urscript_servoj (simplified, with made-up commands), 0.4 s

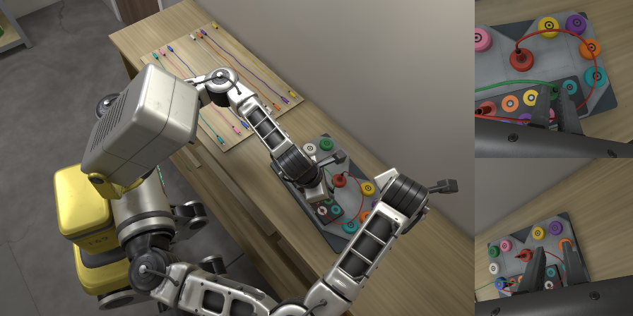R joints 106 44 -77 71 92 -87 28, 593 -260 213, 45 21 -87, 7 -98 -20, 24. L joints 101 -8 -91 72 -109 77 -113, 515 -151 88, 52 -16 -84, -29 -96 1, 11. Torso joints 243. Base. Camera 157 -435 928, 17 48 -86, 94 -35 -1
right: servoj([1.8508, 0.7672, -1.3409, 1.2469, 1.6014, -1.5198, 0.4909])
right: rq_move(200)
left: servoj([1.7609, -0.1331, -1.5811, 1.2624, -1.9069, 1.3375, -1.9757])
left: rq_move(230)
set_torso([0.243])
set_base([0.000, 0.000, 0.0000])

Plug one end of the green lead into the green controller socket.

left: servoj([1.7444, -0.1319, -1.5969, 1.2705, -1.9217, 1.3231, -1.9626])
left: rq_move(255)
set_base([0.000, 0.000, 0.0002])
